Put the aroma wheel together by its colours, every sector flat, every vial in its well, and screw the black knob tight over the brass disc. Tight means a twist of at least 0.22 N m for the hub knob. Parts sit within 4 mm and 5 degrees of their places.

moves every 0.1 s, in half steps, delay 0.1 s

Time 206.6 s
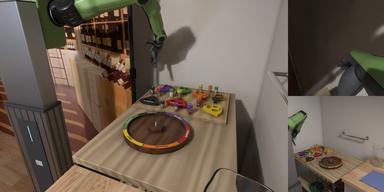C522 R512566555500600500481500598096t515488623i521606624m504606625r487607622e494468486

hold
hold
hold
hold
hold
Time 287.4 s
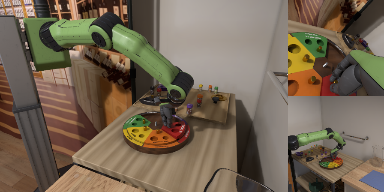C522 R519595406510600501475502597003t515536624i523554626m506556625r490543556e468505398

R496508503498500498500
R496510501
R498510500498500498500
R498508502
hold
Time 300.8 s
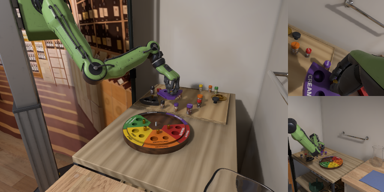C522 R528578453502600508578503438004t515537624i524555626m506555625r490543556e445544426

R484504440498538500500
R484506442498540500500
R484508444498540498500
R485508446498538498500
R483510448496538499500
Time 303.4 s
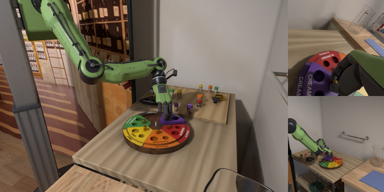C522 R519594421504600501511500401004t515537625i524556626m506555625r490543556e445541419

R493500495
R493500495
hold
R498502498
R498506498
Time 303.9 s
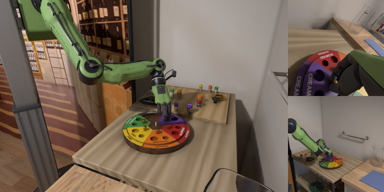C522 R518594420504600500511500401004t515537625i524556626m506555625r490543556e444542418

R498510500
R500512500502500502500
R502512500501500504500
R502508500501500504500
hold
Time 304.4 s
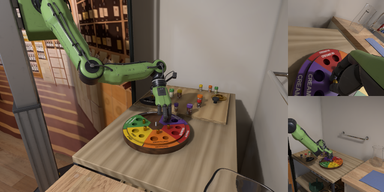C522 R519596420503600501511501401004t515536625i524556626m506555625r490543556e445542419

hold
R498502500t501510497i498494498m500497499
R498500500t500503499i499498499m500499499
Rt500499500i500501500m500501500
R500498500t500498500i500502500m500502500
R500496500t500497500i500503500m500503500
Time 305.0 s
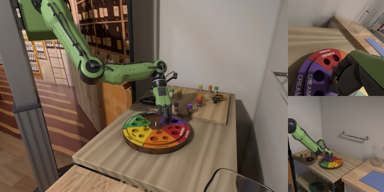C522 R519596420502600501511501401006t515535625i524557626m506556625r490543556e445542419

R500490502t500496500i500504500m500505500
R500470502498498498500t500491499i500510499m500510500r500498504
R503452504496494497500t500493500i500508500r500499505
R505444507495484491500t500496500r500499505
R508448513496474486500r500499506
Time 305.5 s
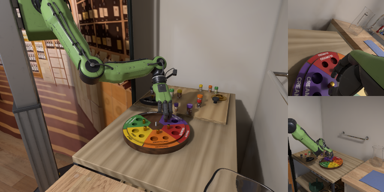C522 R519591420503600499512499401024t515527624i524566625m507565625r490541559e445541418

R509458519498468484500r500499505
R509468521500466482500
R509476521500464482500
R509478519498464484500r500500501
R507482521498464486500
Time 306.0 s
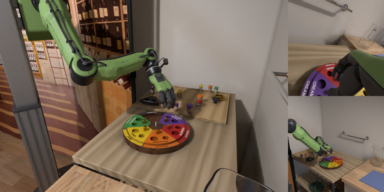C522 R522581425518598500538493408027t515526625i524568626m507567625r490540565e440539408

R507484521498462486500
R505484522498462486500
R505484522498464486500
R503486522498464486500
R503486522496462488500
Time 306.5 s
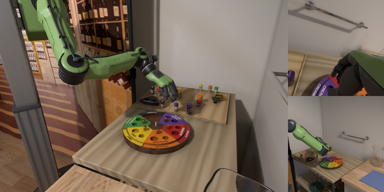C522 R524576430529596506565485425027t515526625i524568626m507567625r490540566e435534399

R503484522496462488500
R501486524497462490500
R501486524495462491500
R499486524495462491500
R499486522495464493500
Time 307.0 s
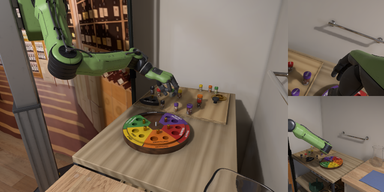C522 R524572436534593513584476451027t515526625i524568626m507567625r490540566e433526390

R499486522495462493500
R499484524495462493500
R499484524493462493500
R497484523493462495500
R497484523493462495500
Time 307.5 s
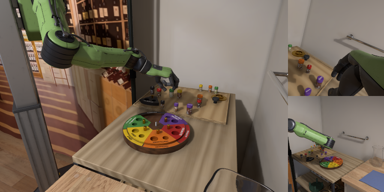C522 R524568442535591520593468483027t515526625i524568626m507567625r490540566e435515383

R497484523493462495500
R497484523491462495500
R497484523492462497500
R495484523492462497500
R495482523492462497500
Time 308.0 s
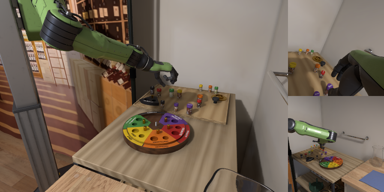C522 R523564448531592525592464517027t515526625i524568626m507567625r490540566e441501380

R495480521492462497500
R493482521492462499500
R493482521492462499500
R493480521492462499500
R491478521492462499500
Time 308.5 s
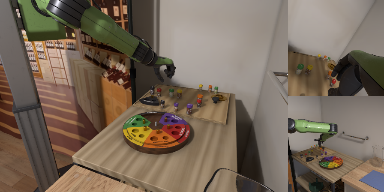C522 R521560454524593527580465550027t515526625i524568626m507567625r490540566e448487381

R490478519492462501500
R488478518492462501500
R488476518490462501500
R486476518490462501500
R486474518490462503500
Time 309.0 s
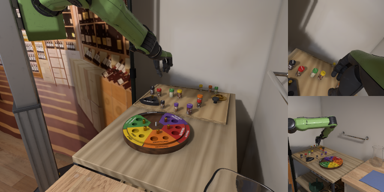C522 R518554459515595527558470576027t515526625i524568626m507567625r490540566e456474386

R486474518490462503500
R486472516488462504500
R486474514488466504500
R489482510492478503500
hold
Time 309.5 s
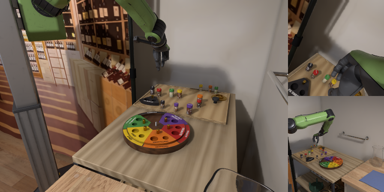C522 R514548463504598520530479593027t515526625i524568626m507567625r490540566e464460395

hold
hold
hold
hold
R497494504498492500500
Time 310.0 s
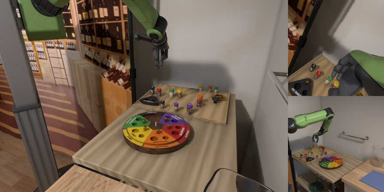C522 R514547463503598519527481594027t515526625i524568626m507567625r490540566e465458396

R493488507496484501500
R489482512492476503500
R487478512491472505500
R486476514489470506500
R483474512491472505500
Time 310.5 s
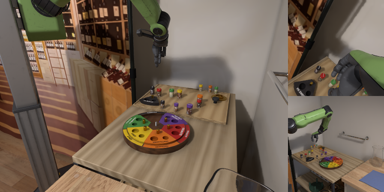C522 R512544464498599515512485598027t515526625i524568626m507567625r490540566e467453401

R485478510491474505500
R487482506492478503500
R491486505494484503500
R495490505494490503500
R496494503
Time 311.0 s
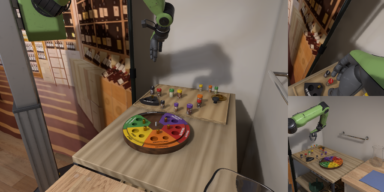C522 R508538467493599507492493599027t515526625i524568626m507567625r490540566e471446410

hold
hold
hold
B500500501
B500500511
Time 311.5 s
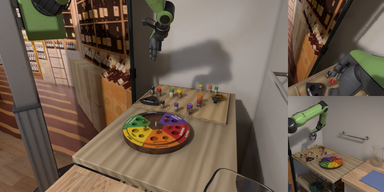C522 R508538467492600505490494599027t515526625i524568626m507567625r490540566e471444412

B500500529
R501498504500498500500 B500500547
B500500554
R501500506 B500500549
B500500534
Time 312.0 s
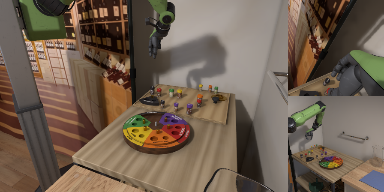C522 R508538482491600504478494597027t515526625i524568626m507567625r490540566e478444424

hold
R499500494
hold
hold
hold
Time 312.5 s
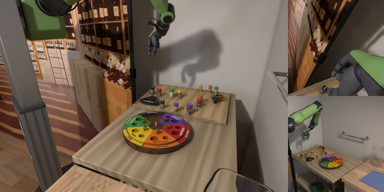C522 R508538491491600503473494596027t515526625i524568626m507567625r490540566e481444431

hold
hold
hold
hold
R500508500e500508500
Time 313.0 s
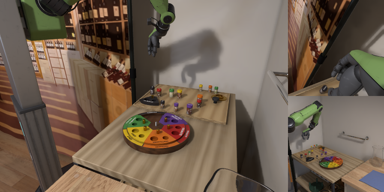C522 R508538491491600503473494596027t515526625i524568626m507567625r490540566e481444431

R500518502e500518500
R500530502e500530500
R500540500e500538500
R500550500e500544500
R500558500e502550500
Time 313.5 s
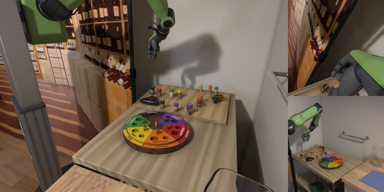C522 R508543491491600503473494596027t515526625i524568626m507567625r490540566e481450431

R500556502e502550500
R500552502e500548500
R500548502e500546500
R502550502e500546500
R502550502e500546500
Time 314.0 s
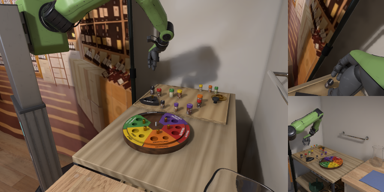C522 R507557490491600503473495596027t515526625i524568626m507567625r490540566e481463431

R502548502e500546500
R501546504e500546500
R501548504e500546500
R500550502e500548500
R502550502e500548500
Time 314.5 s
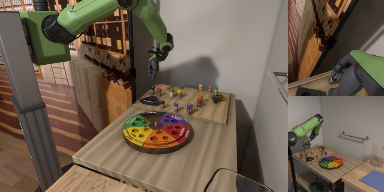C522 R507570491492600503473495596027t515526625i524568626m507567625r490540566e481475431

R502548502e500546500
R502546502e500546500
R500548502e500546500
R500546502e500546500
R500538502e498544500
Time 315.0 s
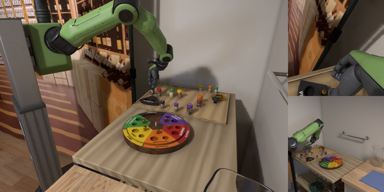C522 R508582490492600503473495596027t515526625i524568626m507567625r490540566e481488431

R502526502e498532500
R500512502
hold
hold
hold
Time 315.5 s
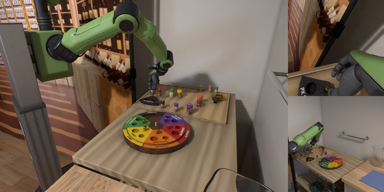C522 R508588491491600503473494596027t515526625i524568626m507567625r490540566e481494431

hold
R498516500499500496500
R496528501497500492500
R496538501497500490500
R498538500494504489500
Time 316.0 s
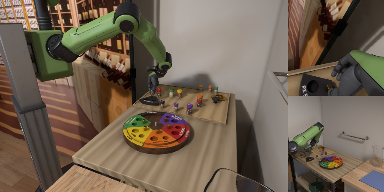C522 R507591491494600502472496596027t515526625i524568626m507567625r490540566e481495431

R498534500497506490500
R498526500497508492500
R498514500
hold
hold
